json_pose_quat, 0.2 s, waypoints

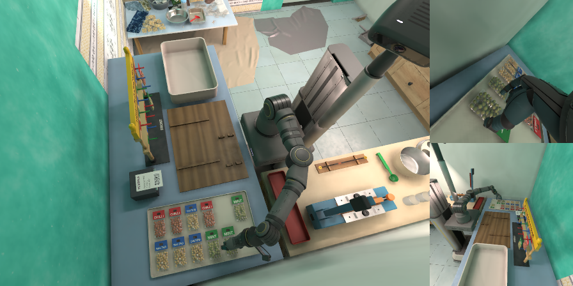R 393 503 43, 3 0 -100, 100 -3 3, 38, tips 13 5 104, 13 74 105, 5 36 62. Base. Camera 489 485 1001, -13 -42 -90, -97 23 3
{"arm": {"position": [0.393, 0.503, 0.043], "rotation": [0.011, 0.719, 0.695, 0.010], "gripper": 0.038, "thumb": [0.013, 0.005, 0.104], "index": [0.013, 0.074, 0.105], "middle": [0.005, 0.036, 0.062]}, "base": [0.000, 0.000, 0.000]}

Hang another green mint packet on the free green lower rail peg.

{"arm": {"position": [0.392, 0.503, 0.034], "rotation": [0.011, 0.718, 0.696, 0.010], "index": [0.013, 0.073, 0.105]}}
